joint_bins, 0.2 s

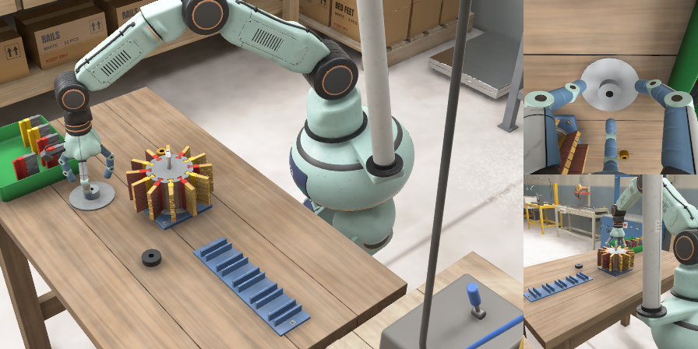R joints -3 40 73 0 57 100, 581 38 49, -1 1 -100, -11 -99 0, 80, tips 0 -48 146, 41 24 147, -41 24 147. Torso joints 203. Base. Camera 528 1509 1120, -20 -78 -60, -97 25 0

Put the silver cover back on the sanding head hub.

128 131 128 128 125 128 130 128 133 128 123 125 128 132 125 128 128 128 128 128
